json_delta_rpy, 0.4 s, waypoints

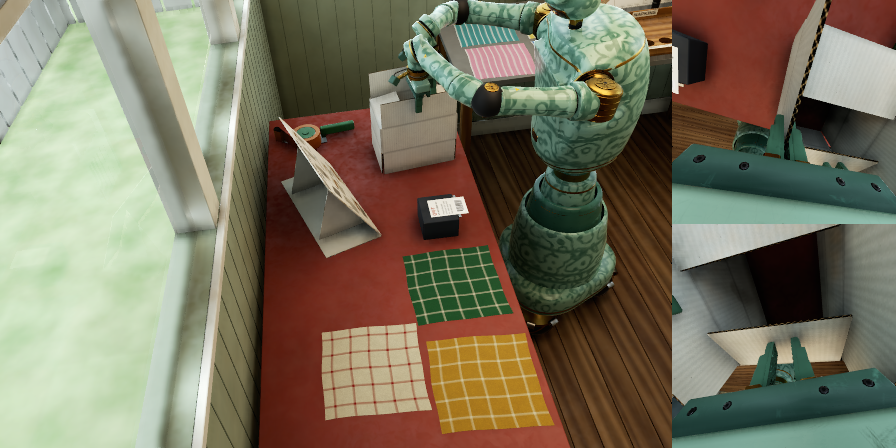R 487 -119 236, -7 15 -99, 16 -97 -16, 21. L 550 7 252, 1 -3 -100, 16 -99 3, 3. Base. Camera 744 1640 1353, 6 -72 -70, -99 3 -11

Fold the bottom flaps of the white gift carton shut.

{"right": {"position": {"x": 0.5, "y": 1.2, "z": -10.9}, "rotation": {"roll": -0.9, "pitch": 0.3, "yaw": 0.0}}, "left": {"position": {"x": 0.2, "y": 0.1, "z": -0.3}, "rotation": {"roll": -0.1, "pitch": 0.0, "yaw": 0.0}, "grip": 0.00}, "base": {"forward": 0.0, "left": 0.1, "turn_left": 0.0}}
